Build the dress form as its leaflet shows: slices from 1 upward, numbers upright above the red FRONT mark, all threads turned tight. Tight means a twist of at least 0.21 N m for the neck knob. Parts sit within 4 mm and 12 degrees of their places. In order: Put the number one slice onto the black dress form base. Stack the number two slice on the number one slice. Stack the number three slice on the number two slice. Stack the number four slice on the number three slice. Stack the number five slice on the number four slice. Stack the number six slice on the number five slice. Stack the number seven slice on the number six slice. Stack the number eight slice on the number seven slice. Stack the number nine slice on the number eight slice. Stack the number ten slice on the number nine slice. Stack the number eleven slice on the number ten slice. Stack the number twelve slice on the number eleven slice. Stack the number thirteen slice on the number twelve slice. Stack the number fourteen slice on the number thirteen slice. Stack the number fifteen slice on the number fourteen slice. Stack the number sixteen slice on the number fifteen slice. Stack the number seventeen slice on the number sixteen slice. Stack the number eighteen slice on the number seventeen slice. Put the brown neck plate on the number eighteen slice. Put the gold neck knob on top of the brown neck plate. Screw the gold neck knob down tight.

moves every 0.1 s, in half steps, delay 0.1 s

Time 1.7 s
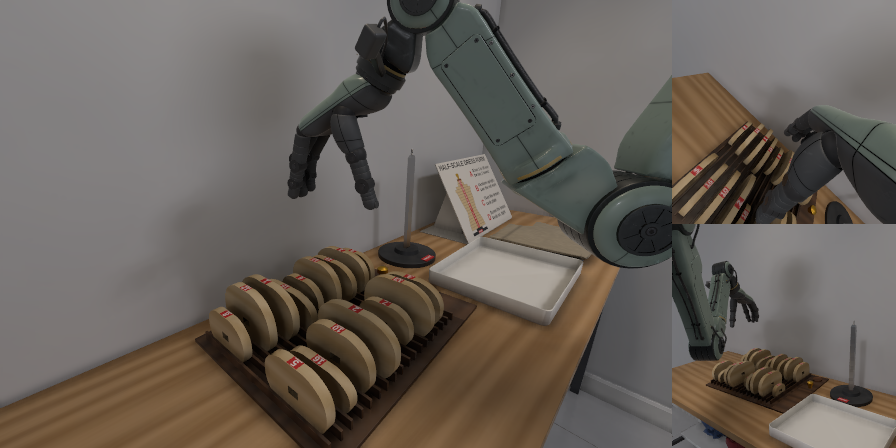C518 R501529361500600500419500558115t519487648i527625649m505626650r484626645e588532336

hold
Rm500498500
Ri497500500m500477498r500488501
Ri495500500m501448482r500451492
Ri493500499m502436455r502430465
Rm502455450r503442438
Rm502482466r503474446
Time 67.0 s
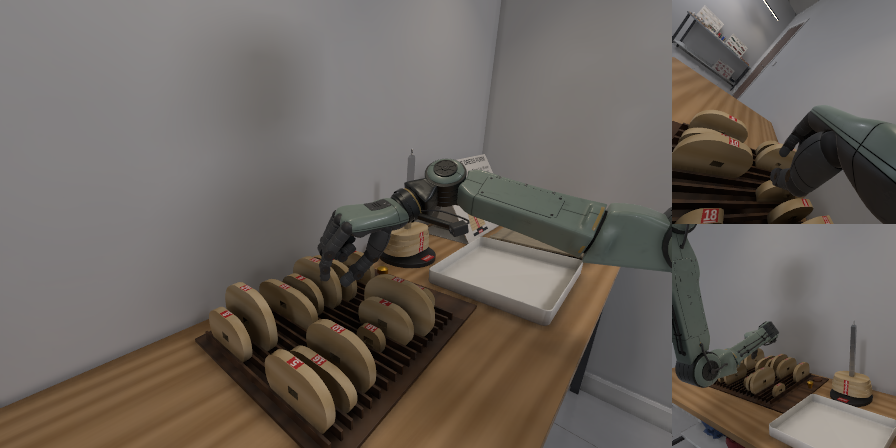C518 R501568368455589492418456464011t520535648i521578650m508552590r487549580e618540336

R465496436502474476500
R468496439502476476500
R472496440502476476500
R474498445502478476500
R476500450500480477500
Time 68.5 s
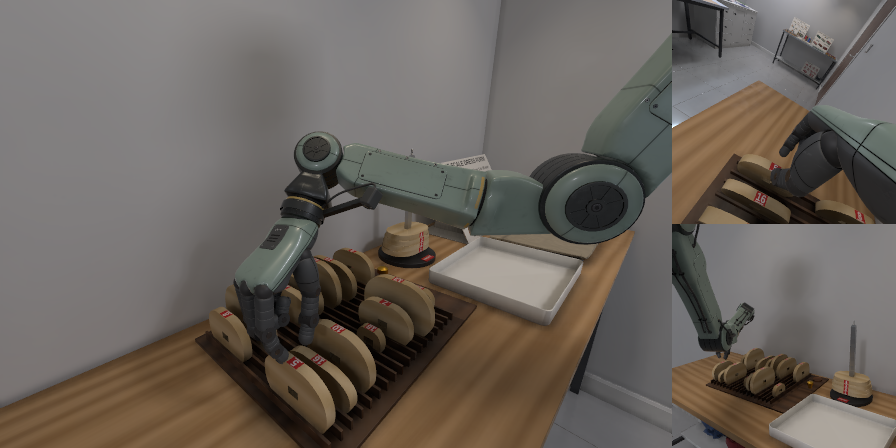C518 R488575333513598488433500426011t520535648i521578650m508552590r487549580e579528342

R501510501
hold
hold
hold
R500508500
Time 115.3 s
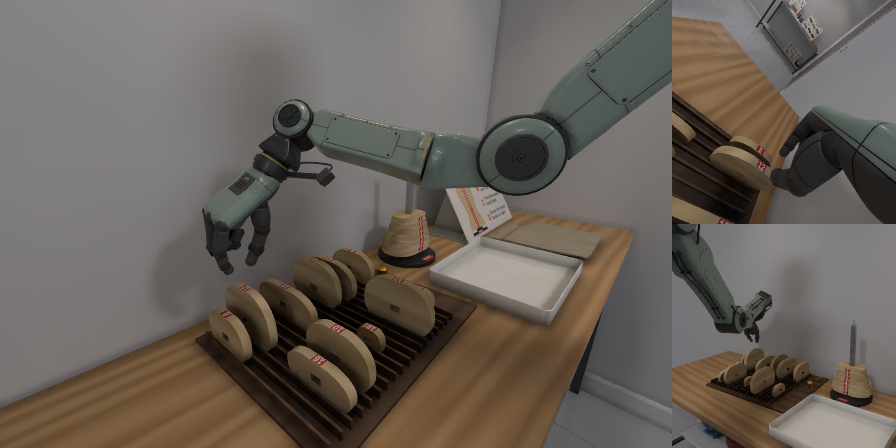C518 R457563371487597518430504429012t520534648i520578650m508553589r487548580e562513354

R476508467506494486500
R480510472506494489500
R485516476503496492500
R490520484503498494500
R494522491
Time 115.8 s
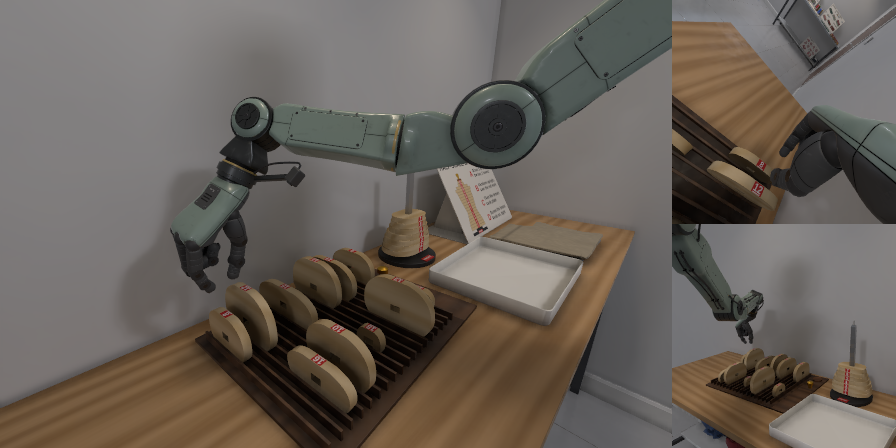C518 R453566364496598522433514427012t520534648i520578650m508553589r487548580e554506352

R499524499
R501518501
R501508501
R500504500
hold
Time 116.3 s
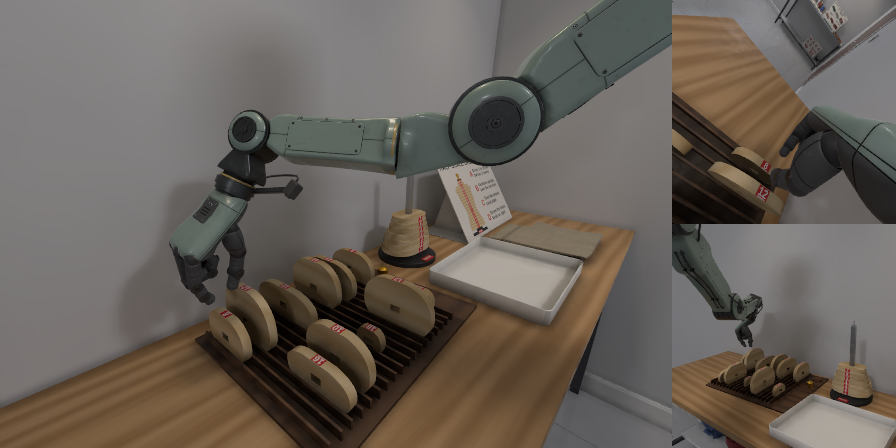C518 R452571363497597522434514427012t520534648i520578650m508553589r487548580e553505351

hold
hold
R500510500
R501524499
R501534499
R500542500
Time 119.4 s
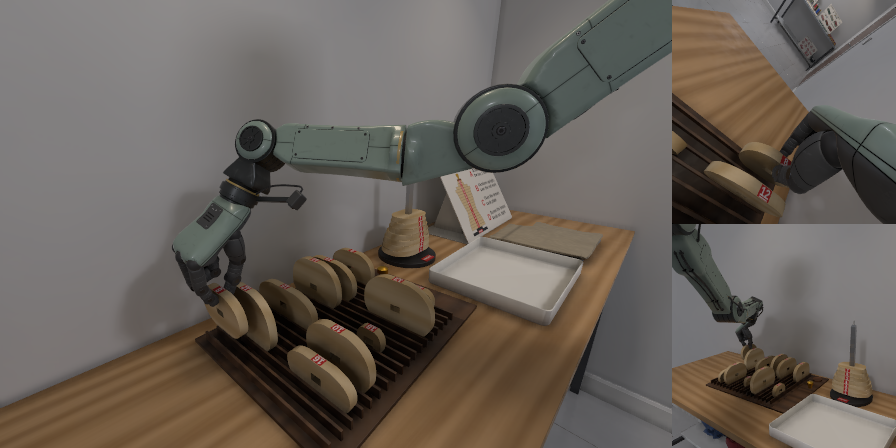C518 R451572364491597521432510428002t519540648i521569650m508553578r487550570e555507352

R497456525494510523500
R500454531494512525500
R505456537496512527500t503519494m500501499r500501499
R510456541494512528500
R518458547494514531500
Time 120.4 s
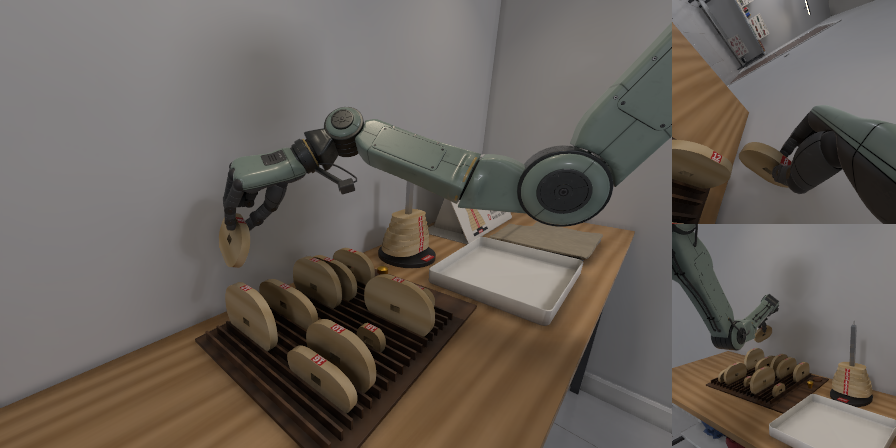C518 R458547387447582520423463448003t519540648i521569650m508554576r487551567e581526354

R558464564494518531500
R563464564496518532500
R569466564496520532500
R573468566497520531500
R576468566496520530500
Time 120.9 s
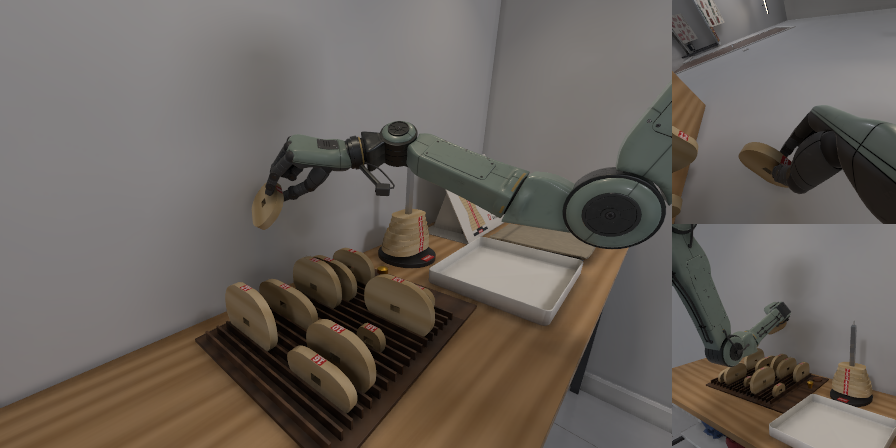C518 R474536405429565527430439463003t519540648i521569650m508554576r487551567e598534352

R576470566496522530500
R576470566496524530500
R577470567497524528500
R580472567497526528500t504519494
R580474567497526528500
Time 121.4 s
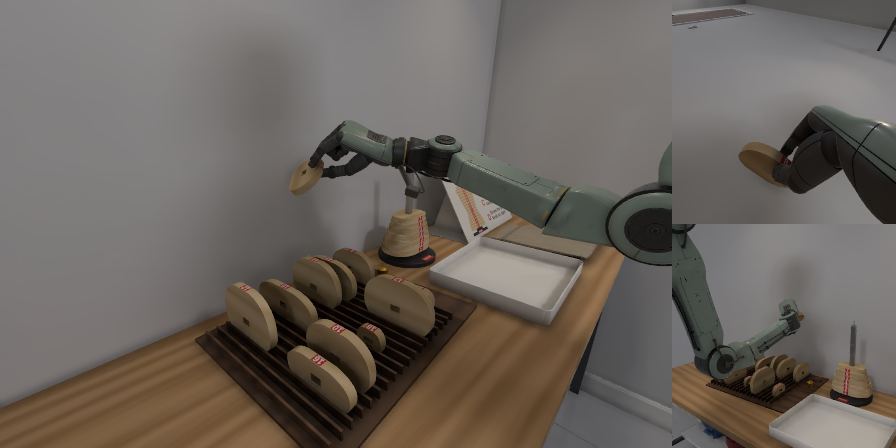C518 R497525425420543542446418481003t519540648i521569650m508554576r487551567e614538345

R580476567496526527500
R580478567496526524500
R582480566496528524500
R584480563496528524500
R586482561497526523500
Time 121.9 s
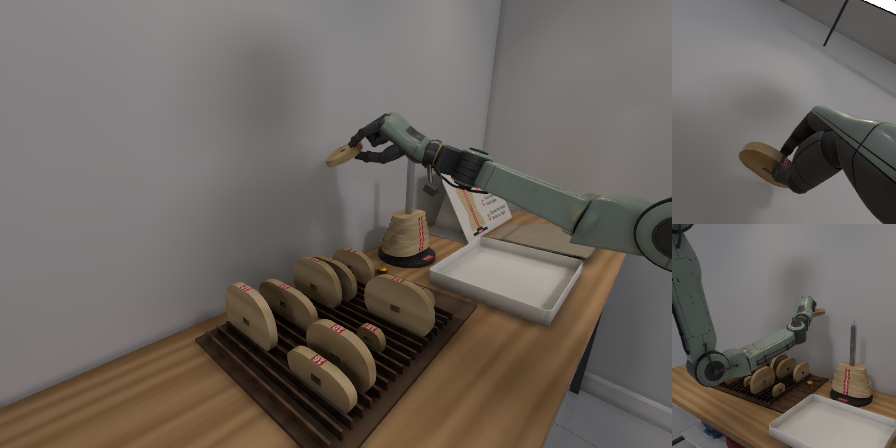C518 R518519442423528558462408495003t519540648i521569650m508554576r487551567e619539342

R587484560497526520500
R587488557496526518500
R589492556497526517500
R590496552497524517500
R589500547498522516500
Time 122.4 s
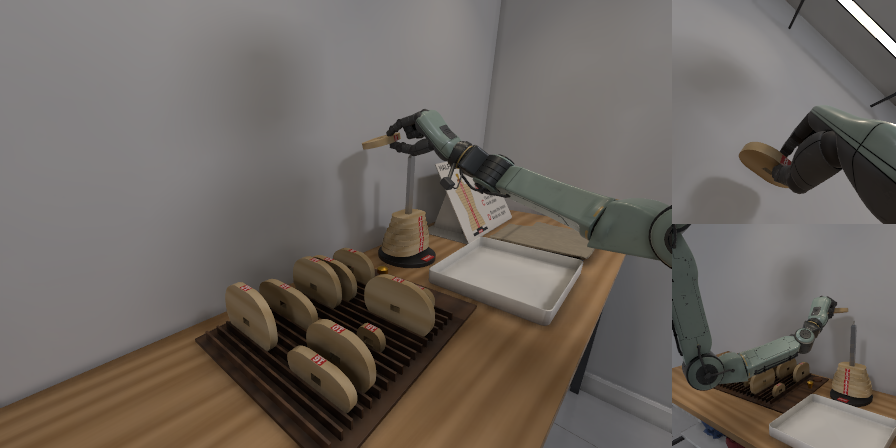C518 R543514458434518573479402504003t519540648i521569650m508554576r487551567e622540339

R580506542498518513500
R569510536499516510500
R551516526496512507500
R532520516496508504500
R518516507499506501500
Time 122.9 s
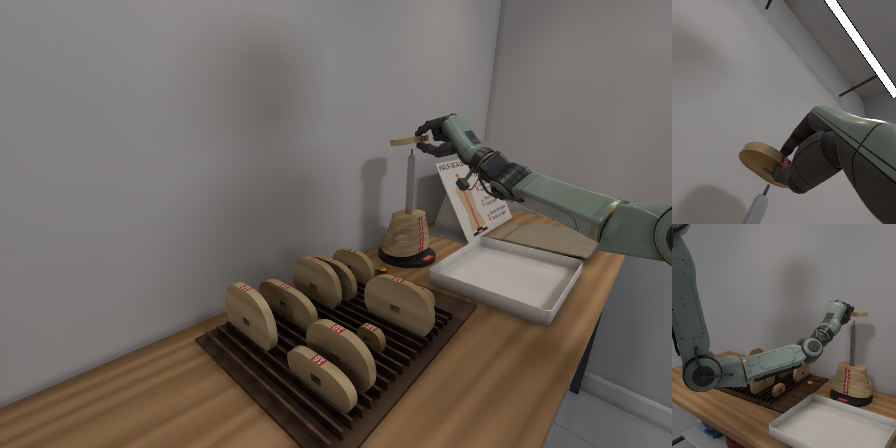C518 R562517467443514581490401510003t519540648i521569650m508554576r487551567e624540338

R508508503
R503504500499502501500
hold
R500500500
hold
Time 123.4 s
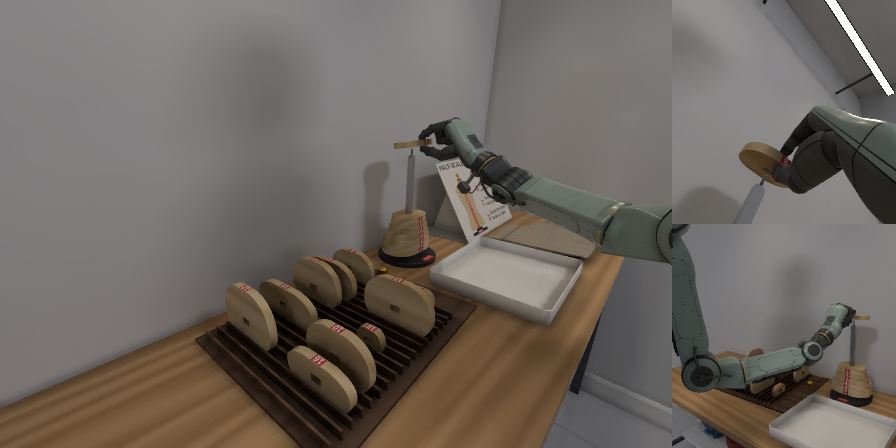C518 R563518468445514582491401510003t519540648i521569650m508554576r487551567e624540338

hold
R499504499504500504500
R500508500508500511500
R499510501508500514500
R499512501508500514500
R500518500
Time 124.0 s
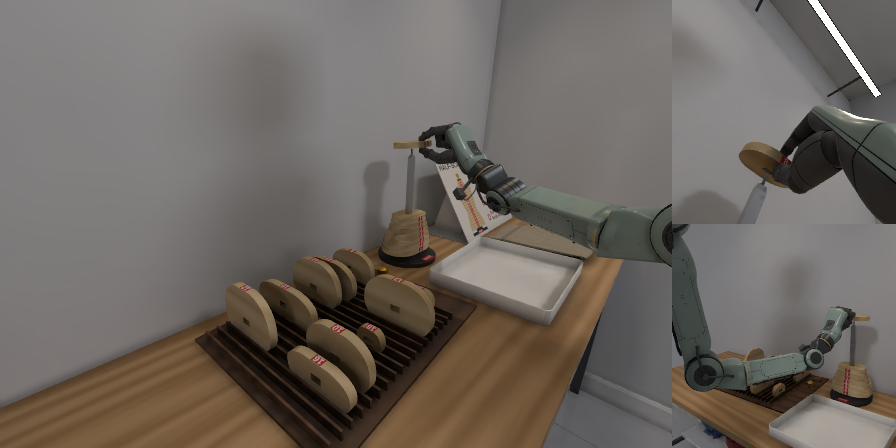C518 R563520468444505583499400505003t519540648i521569650m508554576r487551567e624540339

R500524500
R500526500
R500528500
R500528500
R500524500
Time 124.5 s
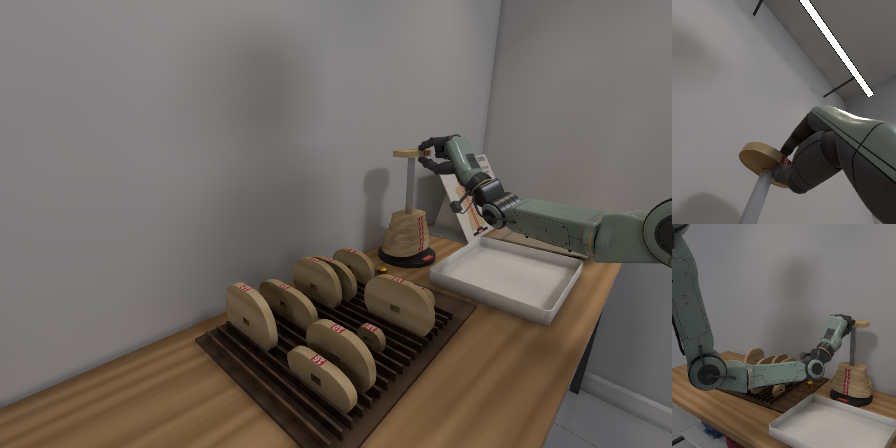C518 R563526468444502583501400503003t519540648i521569650m508554576r487551567e623539342

R500516500t505519494
hold
hold
R500500500t503514496i502486495
R500502500t501505499i501495499
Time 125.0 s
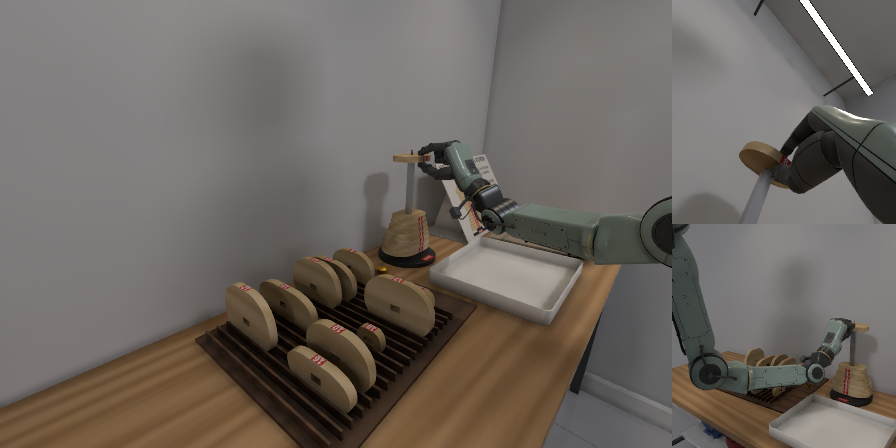C518 R563529468444503583501400504003t520540648i521569650m508554576r487551567e623539342

R500504500t500499500i500501500
R500506500499500499500
R497506503490500493500t500499500
R496506504480500486500i500501500
R496514504475500483500t500498500i499503500
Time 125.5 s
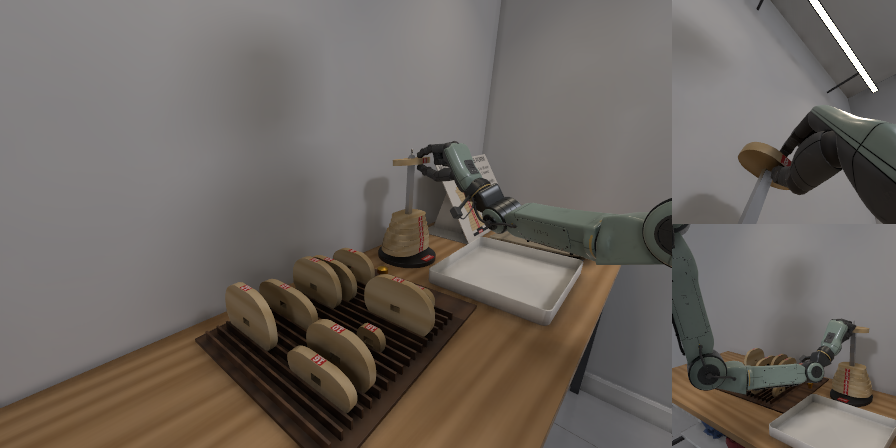C518 R563531469444509582497400509006t520538648i521571650m508554576r487551567e623539342

R496528504475500483500t500493500i499509500m500499503r500499503
R497542506475500483500t500490500i499510500m500498505r500497507
R499554507475500483500i499507500m500499509r500498509
R497568508475500483500t500497500m500501506r500499507
R494576508475500483500m500500503r500500505
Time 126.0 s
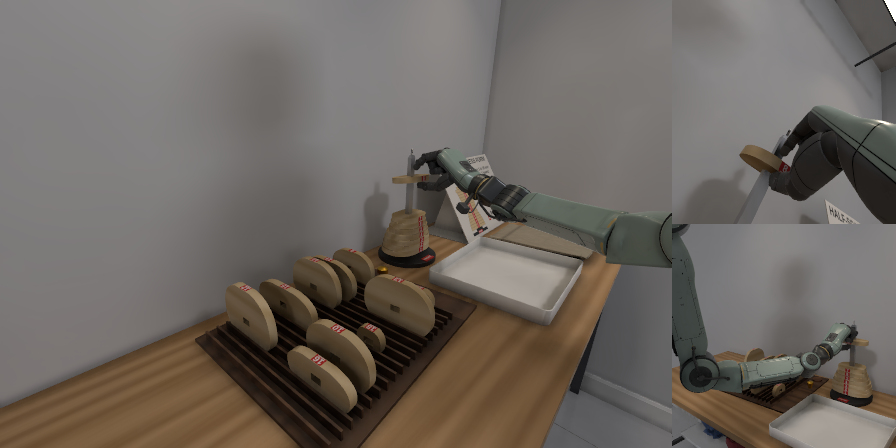C518 R562543470448537577481407532019t520528649i520580650m509552583r487549575e625540337

R490562510476500484500m499500503
R489544511480500486500t500501500i500504500m499500503r500500502
R489534511483500489500i499506501
R490530510489500491500t500501500i499508501m500500503
R491530508494500494500i498511502
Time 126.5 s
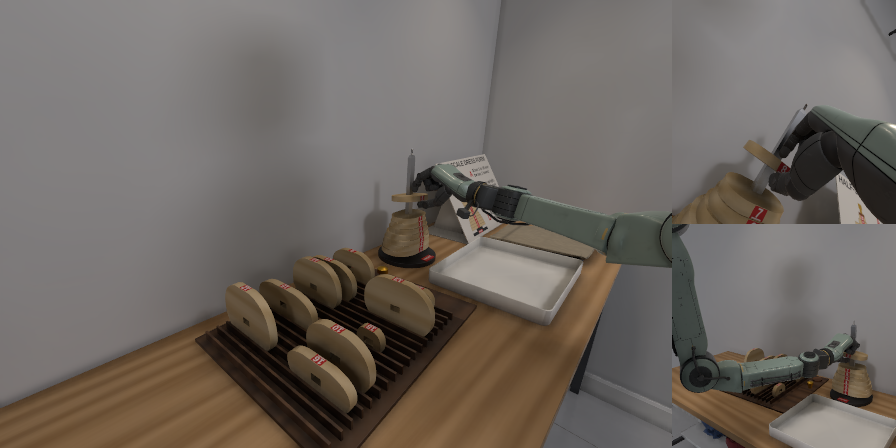C518 R562557470454556568471417548017t520528649i521575648m508553588r487549580e624540337

R491532508i498512502
R491532508i498513503
R494526506i498514503
R497516500i498514503
R499510499i498514503
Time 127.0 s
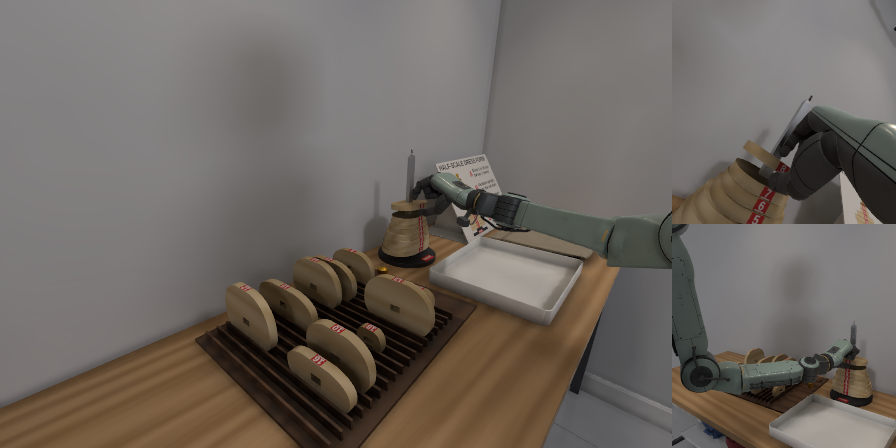C518 R563562469454557568470418549019t520528649i520580649m508553589r487549580e624540337

R500506497i498512502
R503508494
R506510494
R507514490
R509516489t499496501i499502500
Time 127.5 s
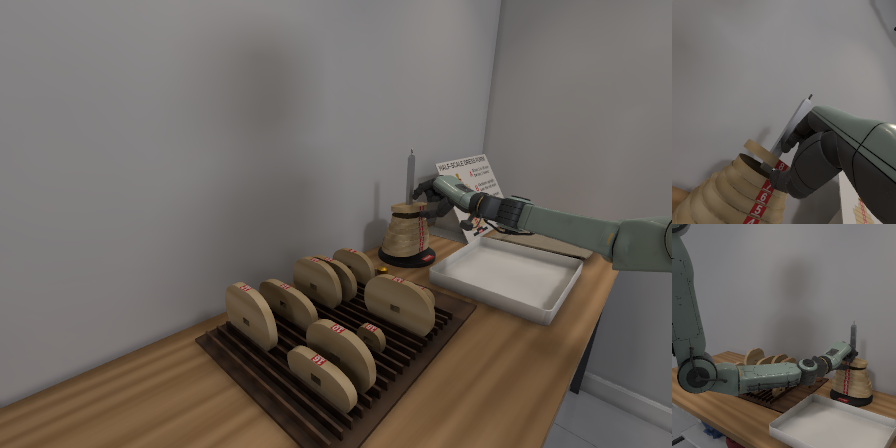C518 R564564468454558568470418549022t520530648i519590651m508553589r487549580e625540336

R511510486t500499500i501494499
R516502479t500501500i501491499
R513496482t500503500i501492499
R506498492
R501500499
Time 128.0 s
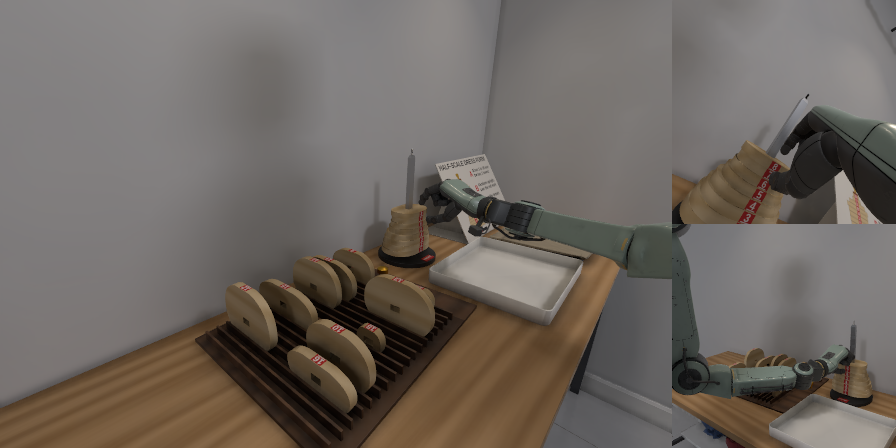C518 R567565463454558568469418549018t520530649i520582650m508553589r487549580e626540331

hold
Ri500498500
R497498497501498499500t500503500i501496500
R494498494503492497500t500503499i500496499
R492498491503488494500t500511498i501489498m500500497r500500498
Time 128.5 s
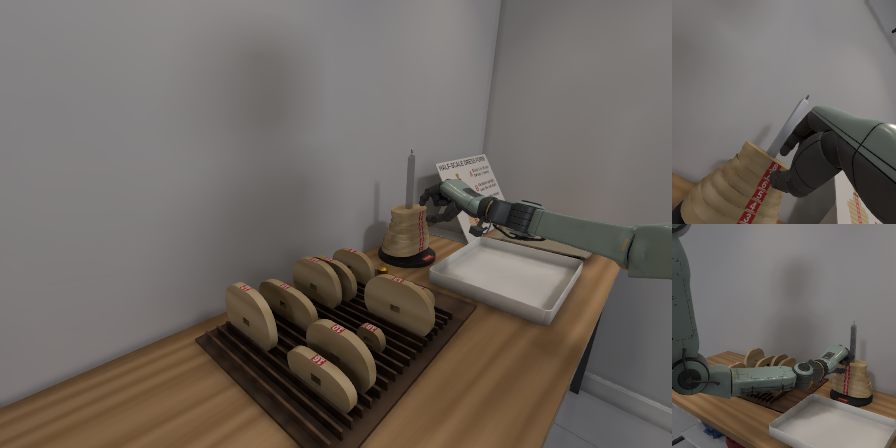C518 R567565463454558567468418548015t520532649i521579650m508553589r487549580e626540331

R486498489503484492500t499500500i500499500m500500501r500499500
R482496484504480490500t500504499i500495499m500500499r500500499
R479494484506478489500t500497501i499504501m500500502r500500501
R476494484506476486500
R473496484506472483500
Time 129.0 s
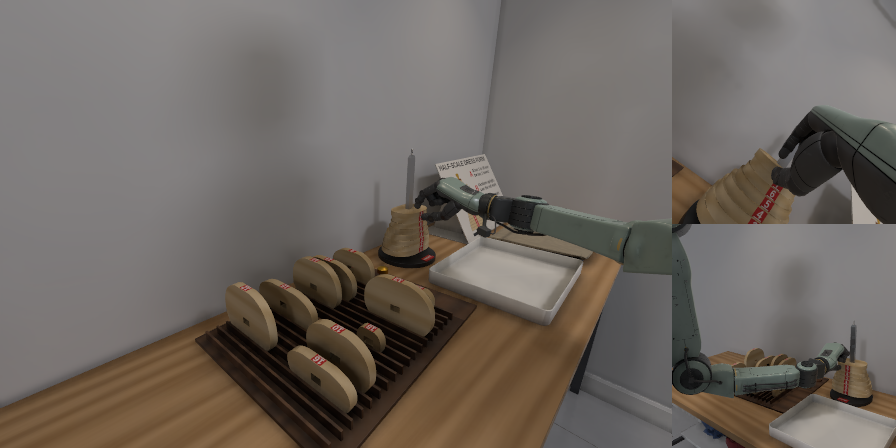C518 R562564459448559561453420537008t519536648i521575650m508552589r487548579e626540333

R470498484504470482500i500502500
R469498486503470480500i500501500
R465496487502470479500
R462494487499468479500
R460496488499468479500
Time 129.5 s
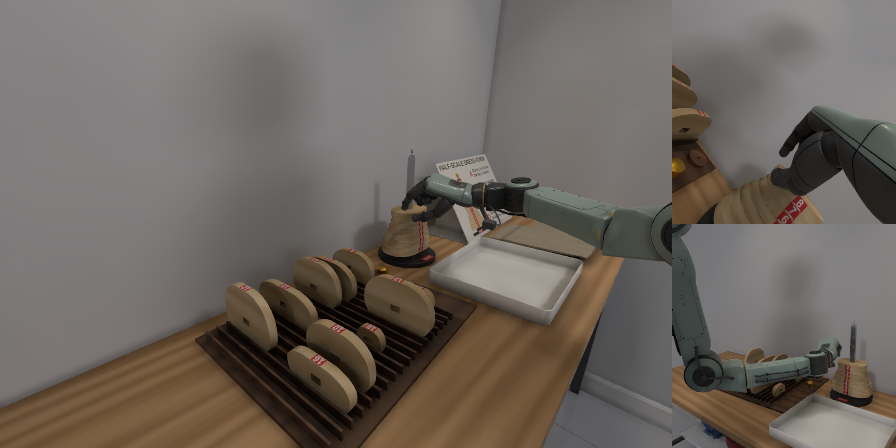C518 R552564454444569547429431516011t519535649i521578650m508553590r487548579e624539343

R458496488500470477500
R456496487499470476500
R456494487497470477500
R456496484497470477500
R455496483499470476500
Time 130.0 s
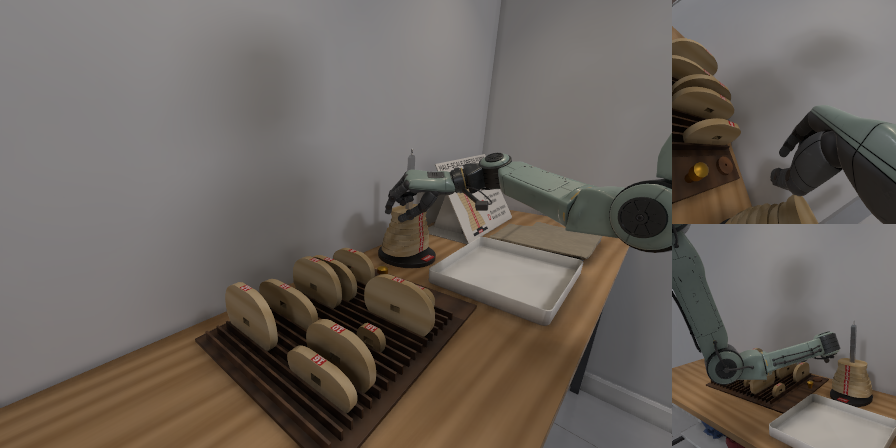C518 R541564450449579533415447496011t519535649i521578650m508553590r487548579e620537353

R455498483499470476500
R455498483499470476500
R455498480497472475500
R455500480497472475500
R458502480497472475500
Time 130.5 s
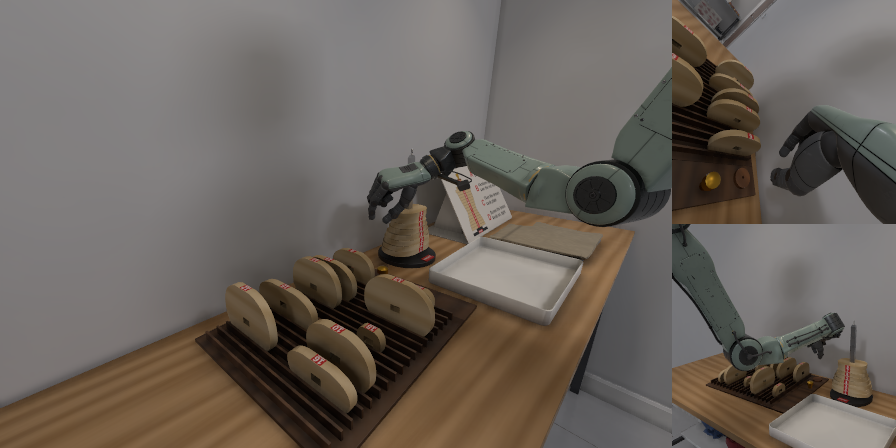C518 R530564444462591519409468472011t519535649i521578650m508553590r487548579e612532367

R459502478497472475500
R461504477497472475500
R463506477499472476500
R465506479499474476500
R466508477500474475500
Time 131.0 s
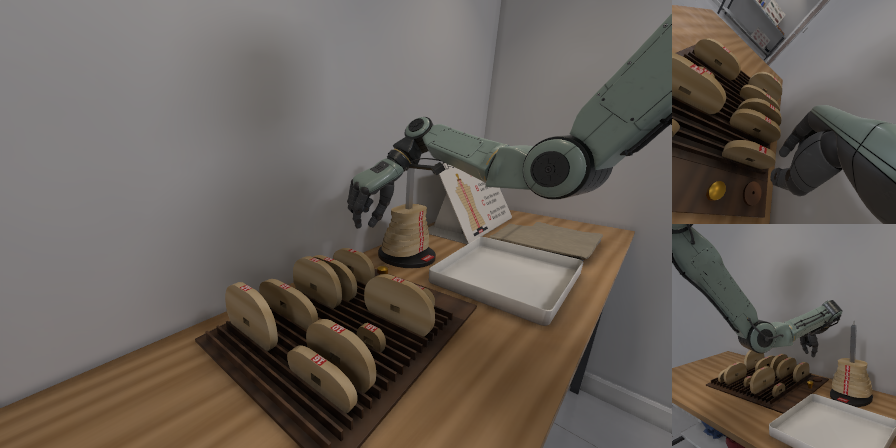C518 R519566437483598509416491446011t519535649i521578650m508553590r487548579e596521380

R469508477499476476500
R473510479500478477500
R479514481500480480500
R482516481499482482500
R486518486500486486500
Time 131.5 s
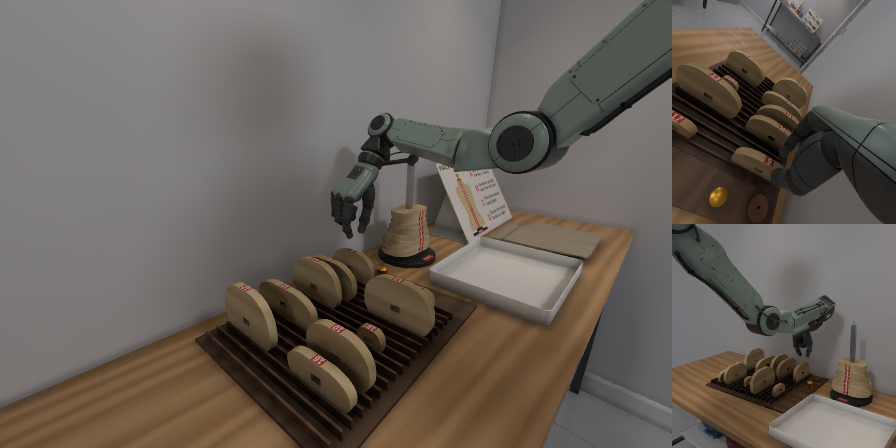C518 R513570432501600508428506431011t519535649i521578650m508553590r487548579e585514384

R489522489500490489500
R494526491500492494500
R497526497
R500520500500500500500
R500512500
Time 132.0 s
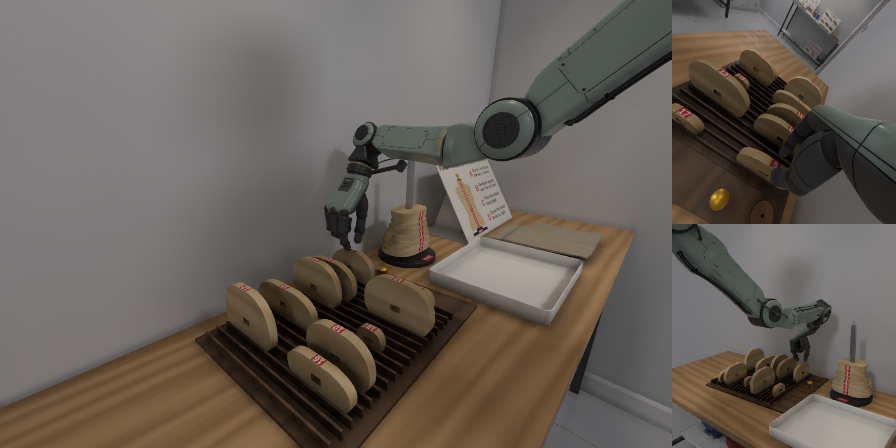C518 R512576430507599508434511426011t519535649i521578650m508553590r487548579e579508386

hold
hold
R500502500
R501510499
R501516499
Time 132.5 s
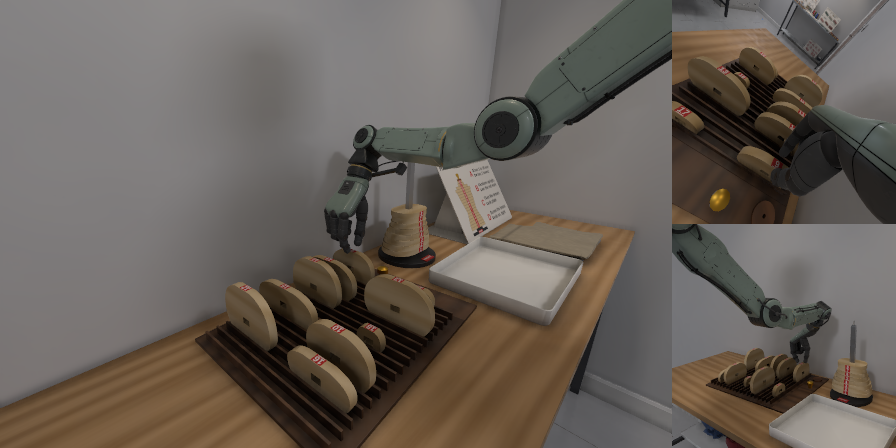C518 R511578430507599508433511426011t519535649i521578650m508553590r487548579e579508386

R500522500
R500524500
R500520500
R500512500
R500504500
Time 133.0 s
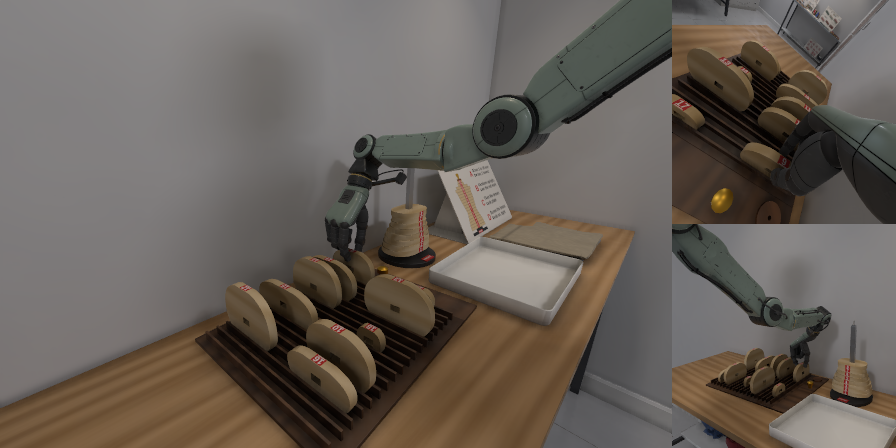C518 R512583429507599508433511426011t519535649i521578650m508553590r487548579e578507387

hold
hold
Rt500504500i500496500
Rt500505500i500495500
Rt500505500i501495500
Rt500505500i501495500
